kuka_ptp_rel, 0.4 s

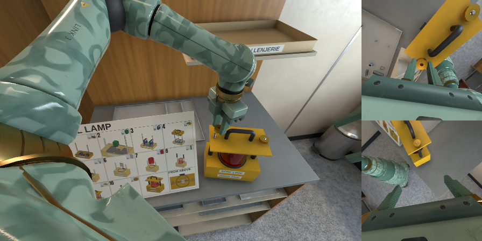R joints 90 24 -80 55 -102 107 69, 572 -122 289, -16 47 -87, 95 31 0, 110. L joints 117 34 -122 106 127 -80 60, 446 168 241, 0 0 -100, -45 -89 0, 27. Torso joints 411. Base. Head 39 46. Camera 106 51 620, 54 44 -72, 63 -78 0

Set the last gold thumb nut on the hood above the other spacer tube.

L: PTP_REL {A1 -0.08, A2 0.65, A3 -0.14, A4 0.96, A5 -0.69, A6 0.21, A7 0.37}
L: GRIP(24.1)
